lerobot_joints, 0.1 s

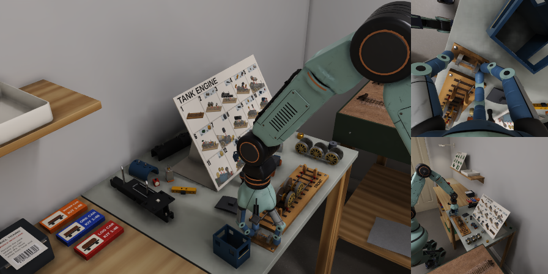R joints 19 17 120 6 34 -1, 366 -129 26, -1 1 -100, 92 -38 -1, 37, tips 0 -59 147, 9 5 147, -9 5 147. Torso joints 203. Base. Camera 273 597 744, 24 -82 -52, -96 -26 -3
{"j1.pos": 18.5, "j2.pos": 17.0, "j3.pos": 119.8, "j4.pos": 6.2, "j5.pos": 34.0, "j6.pos": -0.8, "grip.pos": 26, "thumb_x.pos": 0.0, "thumb_y.pos": -59.5, "thumb_z.pos": 146.8, "index_x.pos": 8.8, "index_y.pos": 5.3, "index_z.pos": 146.9, "middle_x.pos": -8.6, "middle_y.pos": 5.2, "middle_z.pos": 146.8, "t1.pos": 203.5, "forward.pos": 0.0, "left.pos": 0.0, "turn_left.pos": 0.0}

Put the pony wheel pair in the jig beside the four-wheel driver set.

{"j1.pos": 18.5, "j2.pos": 17.3, "j3.pos": 119.9, "j4.pos": 6.3, "j5.pos": 33.6, "j6.pos": -0.9, "grip.pos": 26, "thumb_x.pos": 0.0, "thumb_y.pos": -59.7, "thumb_z.pos": 146.7, "index_x.pos": 8.4, "index_y.pos": 5.2, "index_z.pos": 146.7, "middle_x.pos": -9.2, "middle_y.pos": 5.1, "middle_z.pos": 147.2, "t1.pos": 203.5, "forward.pos": 0.0, "left.pos": 0.0, "turn_left.pos": 0.0}
